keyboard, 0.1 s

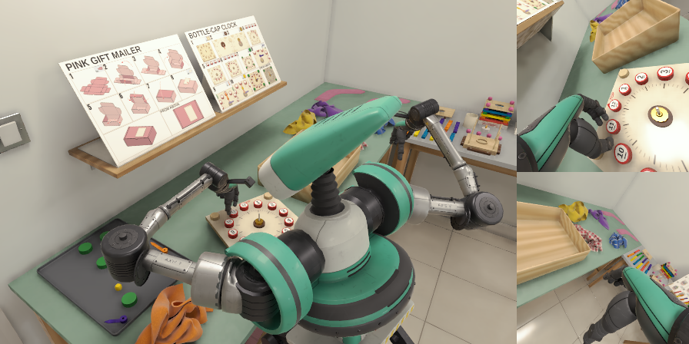R 502 617 1099, -2 100 -1, 11 1 99, 96, tips 15 -12 123, 21 106 124, 4 106 125, -13 107 122, -28 104 102. L -89 747 923, 1 100 -1, -18 -1 -98, 29, tips 14 -23 125, 24 -68 125, 5 -66 125, -10 -43 56, -22 -42 51. Base. Camera 824, 0 55 84, 100 -1 0

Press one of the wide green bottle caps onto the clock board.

L> a13 r5 s17 e2 z5 ring 0 0 4 little 0 0 1
